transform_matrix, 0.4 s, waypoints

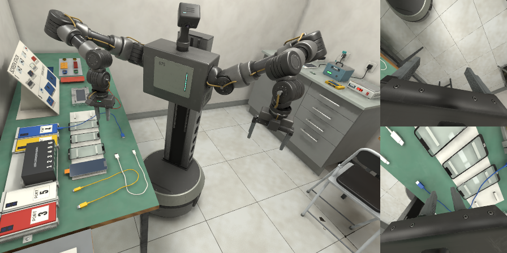R 413 -212 106, 0 -1 -100, 41 -91 1, 34. L 366 515 274, 0 0 -100, 0 100 0, 110. Base. Camera 1077 450 765, -76 -25 -60, -41 90 14
right matrix: 0.912 0.409 0.000 0.413 0.409 -0.912 -0.006 -0.212 -0.003 0.005 -1.000 0.106; gripper: 0.034
left matrix: -1.000 0.000 0.000 0.366 0.000 1.000 0.000 0.515 0.000 0.000 -1.000 0.274; gripper: 0.110
base: 0.000 0.000 0.000

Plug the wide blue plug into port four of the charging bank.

right matrix: 0.634 0.773 -0.002 0.375 0.773 -0.634 -0.004 -0.136 -0.005 0.001 -1.000 0.047
left matrix: -1.000 0.000 0.000 0.366 0.000 1.000 0.000 0.515 0.000 0.000 -1.000 0.273
